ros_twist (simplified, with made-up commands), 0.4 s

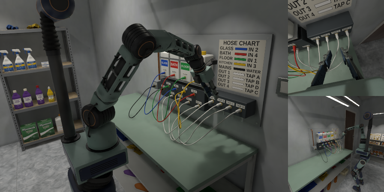R 628 -101 345, 53 -1 -85, -3 -100 -1, 37. Base. Camera -204 -776 700, 49 81 -32, 84 -53 -6

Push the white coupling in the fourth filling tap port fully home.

twist: {linear: {x: -0.140, y: 0.066, z: 0.140}, angular: {x: -0.01, y: -0.08, z: 0.01}}
gripper: {position: 0.037}
cmd_vel: {linear: {x: 0.000, y: 0.000}, angular: {z: 0.000}}
